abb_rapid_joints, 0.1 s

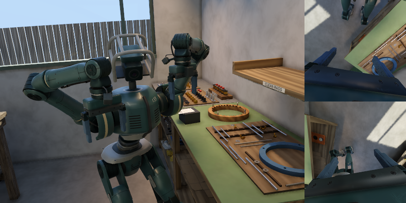R joints -14 133 38 94 -47 101 -152, 383 -323 315, 0 0 -100, 0 -100 0, 110. L joints 152 17 -110 84 -33 99 -119, 349 48 361, 0 0 -100, 0 100 0, 110. Torso joints 316. Base. Camera 1065 -618 623, -78 55 -28, 59 80 -7
T_ROB_R: MoveAbsJ [-14.3,132.9,37.8,93.8,-46.6,101.3,-151.7], vmax, fine, tool0;
T_ROB_R: g_MoveTo 110.0;
T_ROB_L: MoveAbsJ [151.8,16.8,-110.0,84.3,-32.6,99.2,-118.6], vmax, fine, tool0;
T_ROB_L: g_MoveTo 110.0;
Set_torso [316.3];
Set_base [0.0,0.0,0.0];

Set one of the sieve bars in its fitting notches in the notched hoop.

T_ROB_L: MoveAbsJ [151.9,17.2,-110.2,84.5,-32.6,99.3,-118.3], vmax, fine, tool0;
Set_base [0.2,0.0,0.0];
